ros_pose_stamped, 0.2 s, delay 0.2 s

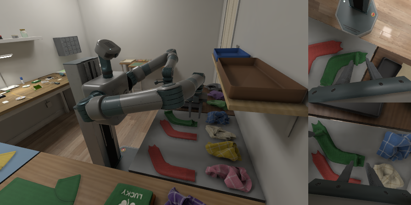R 592 97 831, 0 0 -100, 100 0 0, 48. L 391 208 831, 0 0 -100, -51 86 0, 48. Camera 591 -769 1377, -27 85 -46, 96 28 -5
right_pose: {position: {x: 0.5919, y: 0.0971, z: 0.8314}, orientation: {x: -0.706, y: -0.708, z: 0.003, w: 0.001}}
right_gripper: {position: 0.0481}
left_pose: {position: {x: 0.3907, y: 0.2079, z: 0.8310}, orientation: {x: 0.266, y: -0.964, z: 0.002, w: 0.000}}
left_gripper: {position: 0.0480}

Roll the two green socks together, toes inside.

right_pose: {position: {x: 0.5920, y: 0.0970, z: 0.8425}, orientation: {x: -0.706, y: -0.709, z: 0.002, w: 0.000}}
right_gripper: {position: 0.0496}
left_pose: {position: {x: 0.3907, y: 0.2074, z: 0.8417}, orientation: {x: 0.266, y: -0.964, z: 0.002, w: 0.000}}
left_gripper: {position: 0.0495}
